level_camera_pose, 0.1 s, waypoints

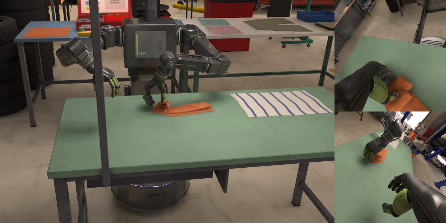R -246 574 1381, 0 100 -1, 100 0 9, 44, tips 15 17 124, 21 76 125, 4 76 125, -13 77 122, -27 79 109. L -38 692 1569, 21 97 -8, 90 -22 -37, 36, tips 15 -21 124, 21 -72 125, 4 -72 125, -13 -73 122, -27 -75 109. Base. Camera 1529, 1 43 90, 100 -1 0
R438643595500600499600500509044t500500500i500500500m500500500r500500500l500500500 L491673642521597492590478463036t500500500i500500500m500500500r500500500l500500500 B500500500

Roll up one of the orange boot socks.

Rt500499500i500501500m500501500 L490677642521597491590478463036m500499500l499500500
